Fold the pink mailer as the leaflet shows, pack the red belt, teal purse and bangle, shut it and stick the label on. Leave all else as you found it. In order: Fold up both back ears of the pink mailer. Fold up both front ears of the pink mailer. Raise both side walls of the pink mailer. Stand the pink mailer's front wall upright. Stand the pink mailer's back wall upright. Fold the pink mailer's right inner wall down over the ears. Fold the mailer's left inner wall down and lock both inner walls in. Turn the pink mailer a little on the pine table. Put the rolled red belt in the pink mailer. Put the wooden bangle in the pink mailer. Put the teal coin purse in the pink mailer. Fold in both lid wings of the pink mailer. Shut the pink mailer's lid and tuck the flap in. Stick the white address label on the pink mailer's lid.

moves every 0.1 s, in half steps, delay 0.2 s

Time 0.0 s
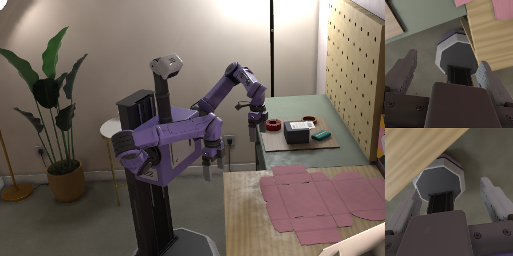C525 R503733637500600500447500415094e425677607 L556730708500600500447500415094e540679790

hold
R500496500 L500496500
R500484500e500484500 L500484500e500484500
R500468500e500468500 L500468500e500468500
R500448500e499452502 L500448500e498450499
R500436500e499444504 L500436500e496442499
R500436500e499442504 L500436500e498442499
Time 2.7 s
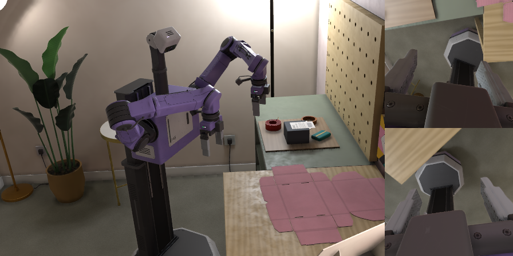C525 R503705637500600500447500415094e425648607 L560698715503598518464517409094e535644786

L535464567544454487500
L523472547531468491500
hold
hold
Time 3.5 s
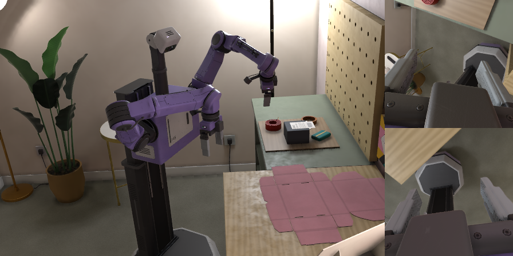C525 R503705637500600500447500415094e425648607 L568690730500587550499550413094e526634775

B500500496
B500500490
B500500481
B500500474
R498500499 B500500466
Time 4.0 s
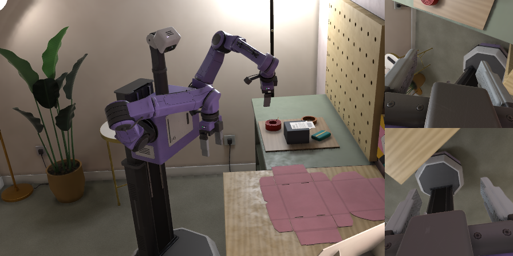C525 R502705636500600500446500416094e423648607 L568690729501587550498550413094e526634774

R498500499 B500500460
B500500453
R498500499 L499500497 B500500447
B500500441
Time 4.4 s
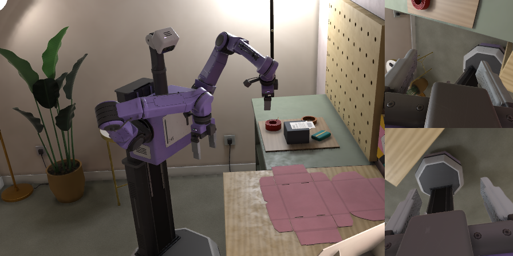C525 R494705631500600500438500421094e413648609 L568690717505587550490550414094e531634766

B500500435
B500500430
B500500426
B500500423
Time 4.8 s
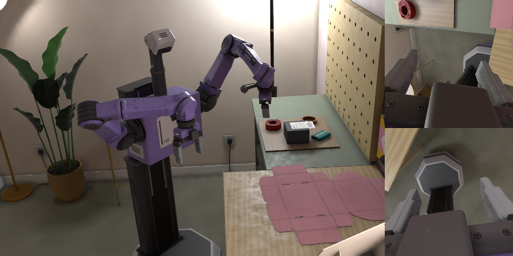C525 R477705623500600500426500433094e394649616 L565691696514587548476550417094e536634750

B500500419
B500500417
B500500415
R497500501 B500500414
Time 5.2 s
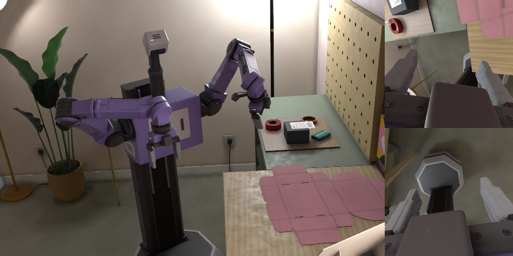C525 R454705618500600500413500451094e371649629 L556691669524587544458550424094e540634728

L500498500 B500500412
B500500413
B500500414
B500500416
